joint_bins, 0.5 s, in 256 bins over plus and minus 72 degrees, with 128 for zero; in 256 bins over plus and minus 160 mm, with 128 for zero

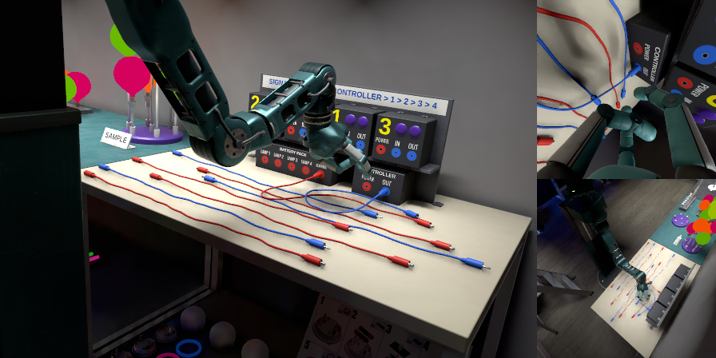R joints 13 28 93 0 -110 36, 599 -182 84, 54 -53 -66, 37 -55 75, 32, tips 0 30 106, 19 11 153, -19 11 153. Torso joints 615. Base. Camera -373 -567 367, 80 52 -29, 56 -82 8

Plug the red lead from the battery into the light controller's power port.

137 151 90 127 129 152 55 128 128 128 128 128 128 128 128 128 128 128 128 128
